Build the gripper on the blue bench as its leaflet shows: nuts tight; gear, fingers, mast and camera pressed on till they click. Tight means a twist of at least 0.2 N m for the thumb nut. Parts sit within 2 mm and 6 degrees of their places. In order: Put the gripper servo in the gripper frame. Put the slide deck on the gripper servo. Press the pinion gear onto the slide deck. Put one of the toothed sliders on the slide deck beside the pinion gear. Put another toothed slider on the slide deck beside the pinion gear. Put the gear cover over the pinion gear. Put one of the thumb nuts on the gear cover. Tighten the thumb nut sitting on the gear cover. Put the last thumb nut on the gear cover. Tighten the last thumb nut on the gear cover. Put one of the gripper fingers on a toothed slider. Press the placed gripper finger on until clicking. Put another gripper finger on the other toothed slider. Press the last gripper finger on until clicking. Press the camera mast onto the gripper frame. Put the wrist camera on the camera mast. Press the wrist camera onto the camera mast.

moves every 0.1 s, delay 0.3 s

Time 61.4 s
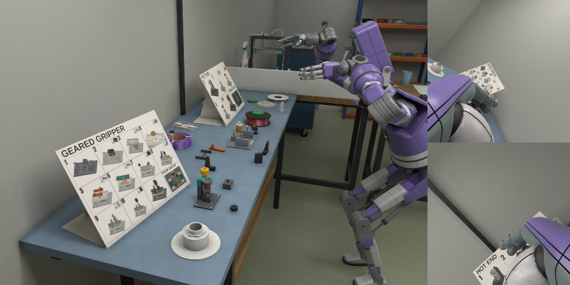C523 R596562716423525441439499579096t515488623i521606624m504606625r487607622e663605774 L598577623413519545547506588096t515512623i521394624m504394625r487393622e657599556

hold
R500498500 L500498500e496502503
R501493500e498496498 L501493500e489506505
R501486500e497491497 L501487500e486506508
R501480500e496486496 L500480500e484503511
R501475500500500501500e496481495 L501475500500500501500e484499513
R501474500e499479496 L501474500e487494512
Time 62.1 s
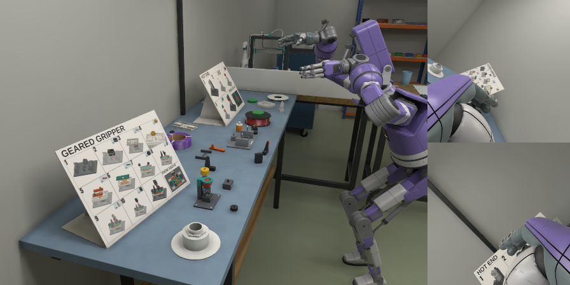C523 R596560716423525441439499579096t515488623i521606624m504606625r487607622e663604773 L598575623413519545547506588096t515512623i521394624m504394625r487393622e655601557

R501477500e500479497 L500477500e491492511
R501479500e501480498 L500479500e493491509
R500479500e501480498 L500479500e494490509
R500480500e501481499 L500480501e495490508
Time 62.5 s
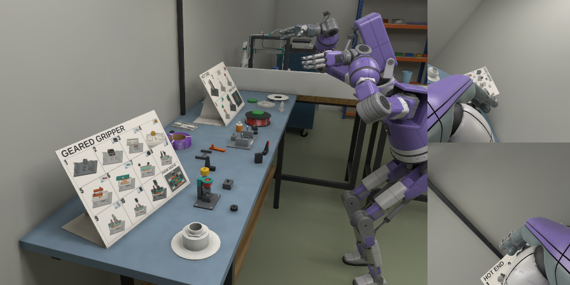C523 R596549716423524441439498579096t515488623i521606624m504606625r487607622e662596772 L599564623413519546547506588096t515512623i521394624m504394625r487393622e649600562

R501477500e502479498 L501478500e496489510
R501477500e502478498 L501477500e495489510
R500478500e503479499 L500478500e496489510
R500478500e504478499 L500478500e497488510
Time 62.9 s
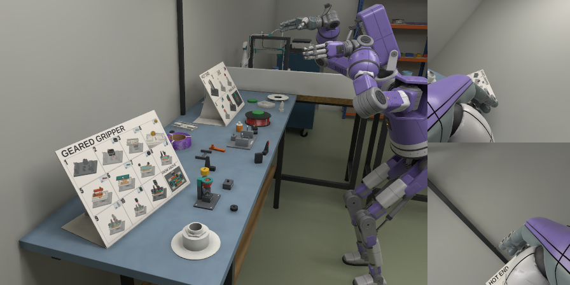C523 R597540716423524441438498579096t515488623i521606624m504606625r487607622e662588771 L599555623413518546547506588096t515512623i521394624m504394625r487393622e646596566

R500480500e504479499 L500479500e498489509
R500480500e504480499 L500480500e498490510
R500482500e504481499 L500482500e498493511
R499484500e504482499 L499484500e498496514
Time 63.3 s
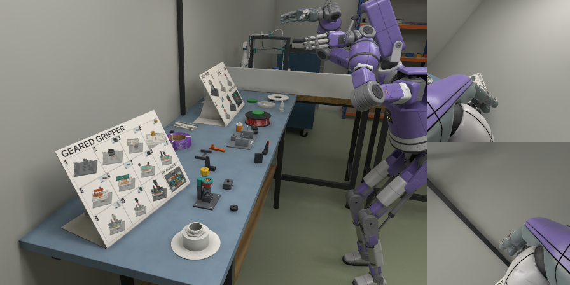C523 R597530716423524441438498579096t515488623i521606624m504606625r487607622e663578770 L599545623413518546547506588096t515512623i521394624m504394625r487393622e644591570

R498487500e506483501 L498487501e500499514
R497493500e506487501 L497492501e500505516
R497500501500500499500 L497500500500500499500e498510515
R497503500 Le497508510
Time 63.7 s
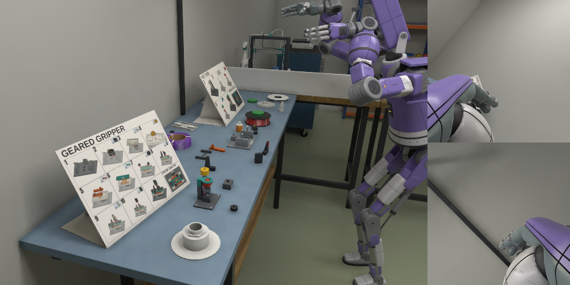C523 R597522716423524441438498579096t515488623i521606624m504606625r487607622e665570770 L599537623413518546547506588096t515512623i521394624m504394625r487393622e643587575

hold
hold
hold
hold
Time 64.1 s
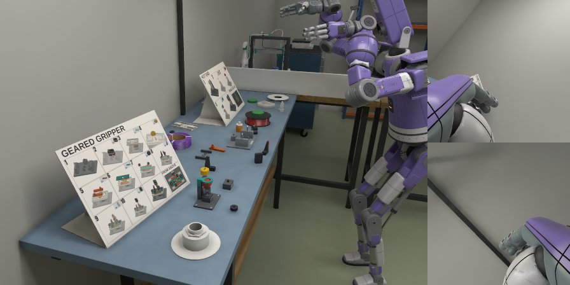C523 R595522716424525441438499579096t515488623i521606624m504606625r487607622e667568770 L598537623413520546548506588096t515512623i521394624m504394625r487393622e643591580

Lr500502501
Li501500500m501500500r500525500
R501499500 Li502500500m502500500r501555484
Li502500500r502558458
Lr502535447
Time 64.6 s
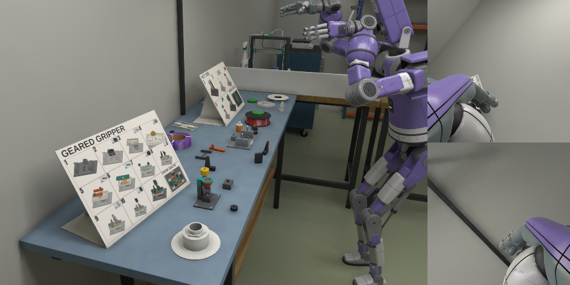C523 R595522716424525441438499579096t515488623i521606624m504606625r487607622e666567770 L598537623413519546547506588096t515512623i521394624m504394625r487394622e643590581

Lr501509466
Lr501501486
Lr501500496
L499501501t500497501i500506501m500503500
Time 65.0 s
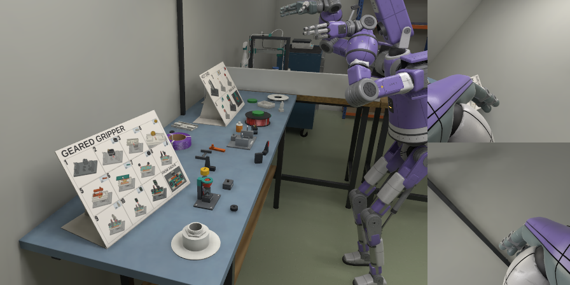C523 R596522716424525441438499579096t515488623i521606624m504606625r487607622e666567770 L598537623413519546547506588096t515512623i523394624m506394625r489459581e643590581

L496508503499502498500t500491501i500512501m500509500r500500499
L492517506497504496500t500488501i500514500m500512500
L487529509496507494500t500488500i501512500m500512500
L482539513495510492500t500489500i501512500m500512500
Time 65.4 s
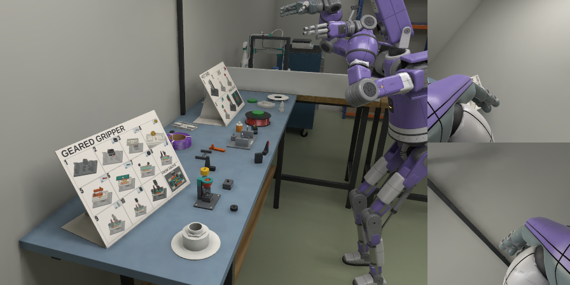C523 R596522716424525441438499579096t515488623i521606624m504606625r487607622e666567770 L598537623413519546547506588096t515512623i523397625m506395625r490460567e643590581

L479545515494511491500t500488500i500513500m500512500e510526493
L479546516493511491500t500486500i500512500m500512500
L479546516493512491500t500488500i500505500m500512500
L479547517493512491500t500496500i500503500m500505500
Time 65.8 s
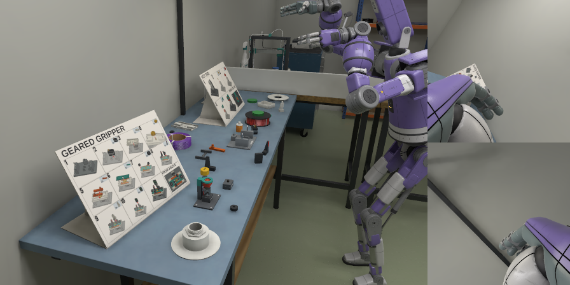C523 R596522716424525441438499579096t515488623i521606624m504606625r487607622e666567770 L594547626419527551555506584073t515498624i524412625m506408625r490460566e645599580

L478548517492512491500t500498500m500504500
L478548517492512491500t500501500i500501500m500501500e506512499
L478547517491512492500t500493499i500504499m500505499r500500499e504509500
L478547517491511492500t500498500i500501500m501501500r500500499e503508503
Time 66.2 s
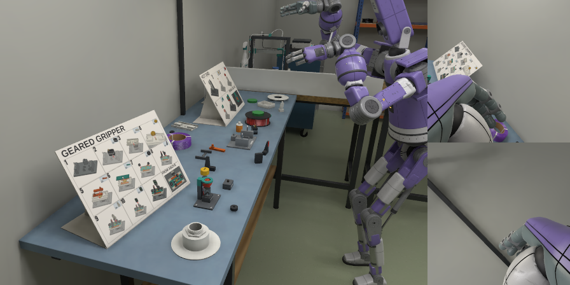C523 R596522716424525441438499579096t515488623i521606624m504606625r487607622e666567770 L584570635435545561570505571043t515483624i524425625m506424625r490460566e649608578

L478546517491511493500t500495500i500503500m500503500
L478547517490512494500t500501500i500499500m500499500r500500501
L478548518490512494500m500499500
L478546518490512495500i500498500
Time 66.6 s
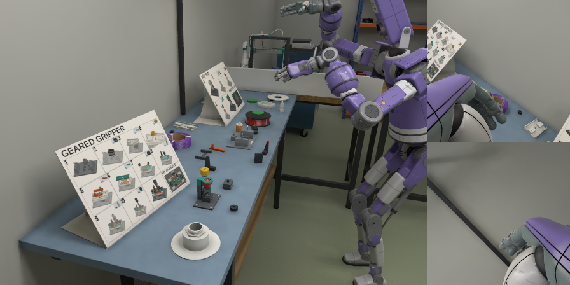C523 R596522716424525441438499579096t515488623i521606624m504606625r487607622e666567770 L575591642453561564582503557036t515479624i524428625m506428625r490460566e651613579

L479545518489511496500
L478547518488511496500
L478548519488511496500
L478547519489512496500e489495524
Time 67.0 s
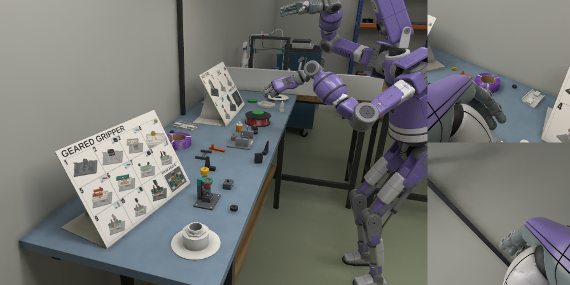C523 R596522716423525441438499579096t515488623i521606624m504606625r487607622e667567770 L566612650471573561591502541038t515480624i524427625m506427625r490460566e650616584

L479545518489511497500e488493527
L480542516490510498500
L485531513492508498500
L490520509494505499500
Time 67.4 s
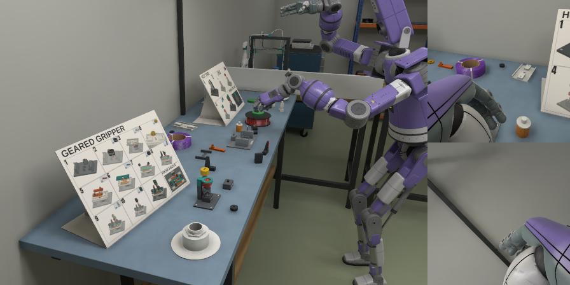C523 R596522716423525441438499579096t515488623i521606624m504606625r487607622e666567770 L559631656484583553596502526038t515480624i524427625m506427625r490460566e646615593

L495508505497502500500
hold
hold
hold
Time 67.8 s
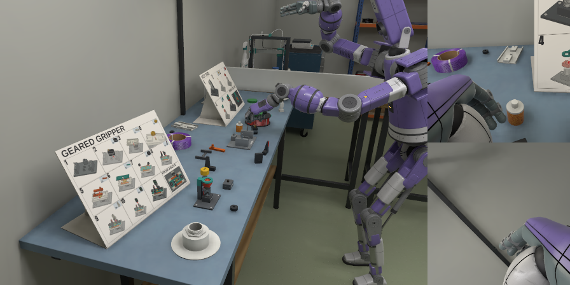C523 R596522716423525441438499579096t515488623i521606624m504606625r487607622e666567770 L551647662495590543599500512038t515480624i524427625m506427625r490460566e642613604

L500501500
L500506502
L500512504
L500519507
L500521507
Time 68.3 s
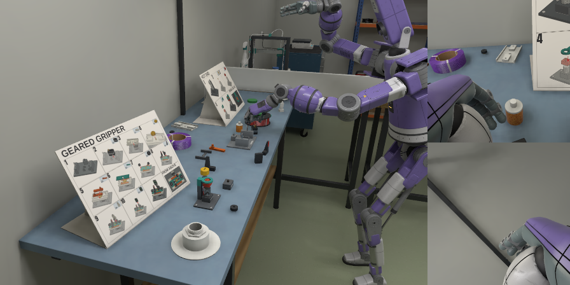C523 R596522716424525441438499579096t515488623i521606624m504606625r487607622e666567770 L551648663495591542599500512038t515480624i524427625m506427625r490460566e642613605

L500517506
L500510503
L500505501
hold
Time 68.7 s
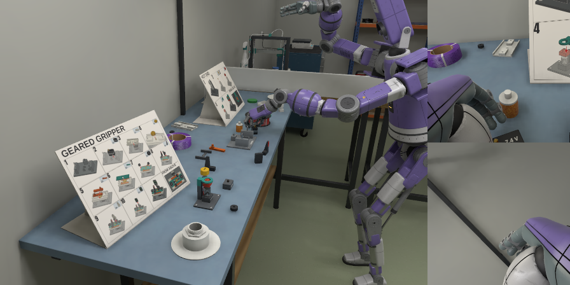C523 R596522716423525441438499579096t515488623i521606624m504606625r487607622e666567770 L551654665495591542599500512038t515480624i524427625m506427625r490460566e643615608

hold
hold
Lt500496500i500504500m500505500
hold
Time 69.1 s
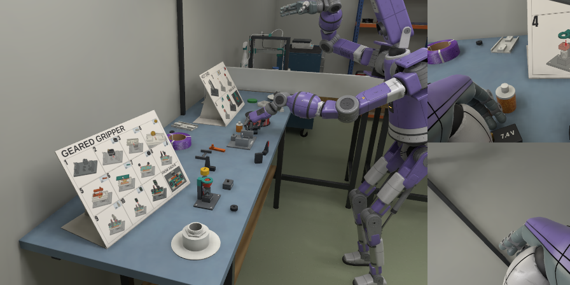C523 R596522716423525441438498579096t515488623i521606624m504606625r487607622e666567770 L551658666495591542599500512038t515480624i524427625m506427625r490460566e643616609

Lt500496500i500504500m500505500
Lt500497500i500504500m500505500
Lt500497500i500504500m500505500
Lt500497500i500504500m500505500
Lt500496500i500504500m500505500
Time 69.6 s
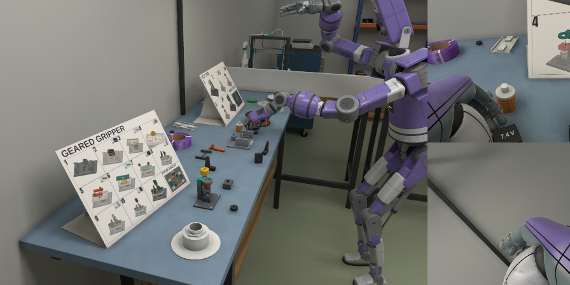C523 R596522716424525441438499579096t515488623i521606624m504606625r487607622e666567770 L551658666495591542599500512030t515476624i524431625m506432625r490460566e643616609

Lt500501500i500504500m501500500
Li500504500m500499500
Lt500496499i499500500m500503499
Lt501488498i499502499m499506498r500500498
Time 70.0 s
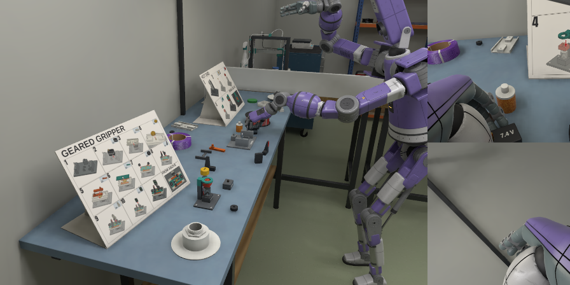C523 R596522716424525441438499579096t515488623i521606624m504606625r487607622e666567770 L551658666495591542599500512023t515474624i524436625m506437626r490460566e643616609

Lt501481496i499506498m499509497r500500497
Lt501481494i499508497m499509496r500500497
Li499509497m500510496r500500497
Lt501482495m500511496r500500497
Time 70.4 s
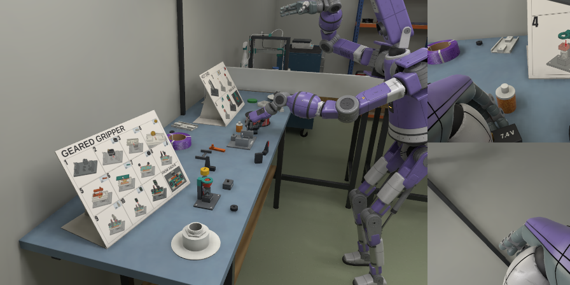C523 R596522716424525441438499579096t515488623i521606624m504606625r487607622e666567770 L551658666495591542599500512021t515473624i523437625m506437625r490460566e643616609

Lr500500497
Lr500500497
L500498501
L500495501m499510496r500499497
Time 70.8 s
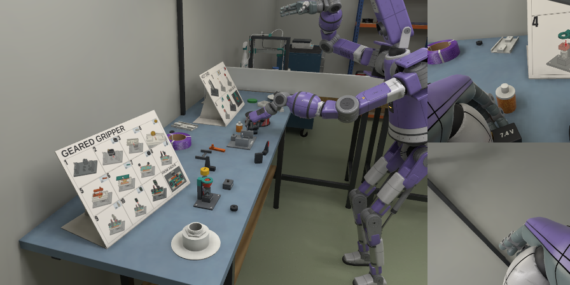C523 R596522716424525441438499579096t515488623i521606624m504606625r487607622e666567770 L551658666495591542599500512019t516472624i524437625m507438625r490460562e643616609

L500488500
L501479500
L508472503500501500500r500499499
L520469509500503500500e500497484
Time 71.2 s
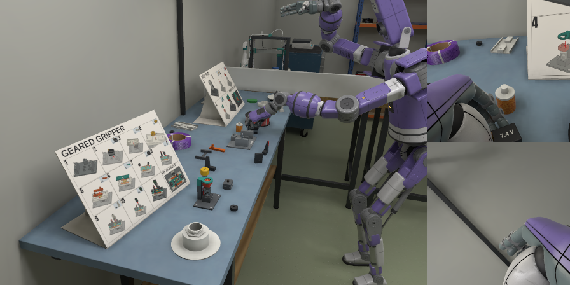C523 R596522716424525441438499579096t515488623i521606624m504606625r487607622e666567770 L551657666495591542599500512020t516472624i524437625m506438626r490459558e643616609

L531471514500504500500e502500482
L541474518500505500500
L547476521500506499500
L549478522500506499500
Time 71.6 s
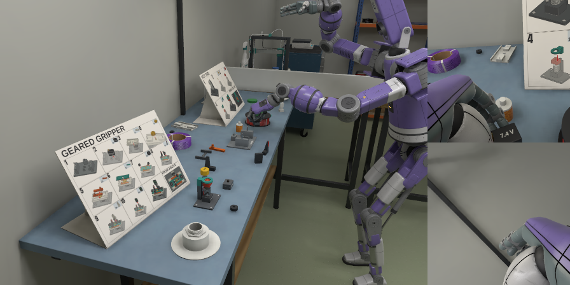C523 R596522716424525441438499579096t515488623i521606624m504606625r487607622e666567770 L554648667495591542599500511019t516472624i524437625m506438626r490458557e642614605

L543480519500506499500
L534485515500505499500
L520491509
L509496505
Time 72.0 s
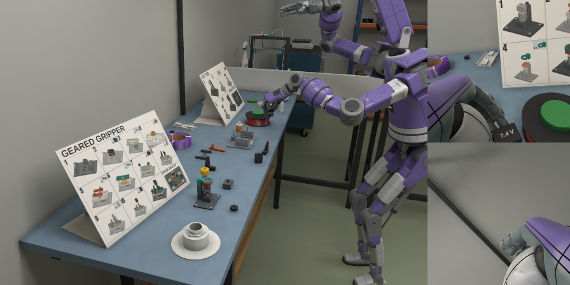C523 R596522716424525441438499579096t515488623i521606624m504606625r487607622e666567770 L574636676498591542600501503019t516472624i524437625m506438626r490458556e644616600

hold
hold
hold
B500501500
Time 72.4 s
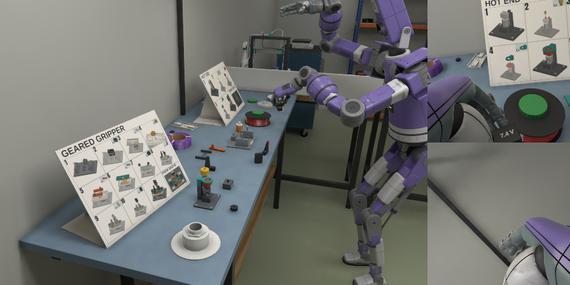C523 R596522716424525441438499579096t515488623i521606624m504606625r487607622e666567770 L584631680500591542600501499019t516472624i524437625m506438626r490458556e645617600

B501503499
B503506497
L500500499t500481495i499508498r500499499 B505510495
B507514493
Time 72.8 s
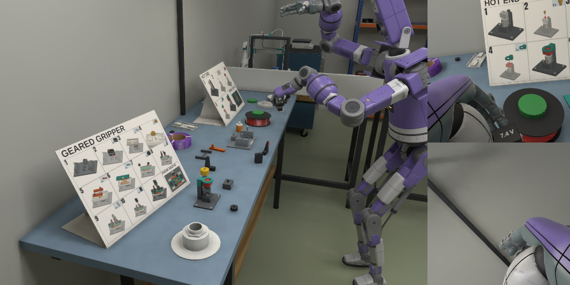C523 R596522716423525441438499579096t515488623i521606624m504606625r487607622e666567770 L584631681501591542600500498019t516472624i524437625m506438626r490458556e645617600

B508518492
B510521491
B511523490
B512525488
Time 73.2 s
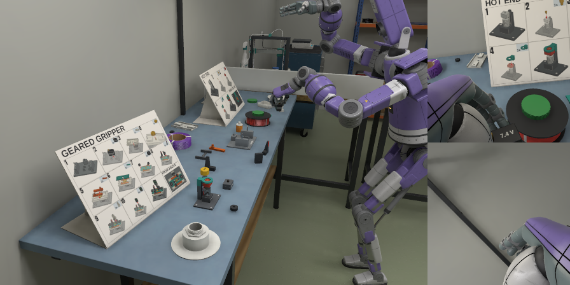C523 R594522713423525442440499580096t515488623i521606624m504606625r487607622e666567767 L582631678501591542600500497019t515472625i524438625m506438626r490457555e642617597

B514528487
B515531486
B516533485
B517536484
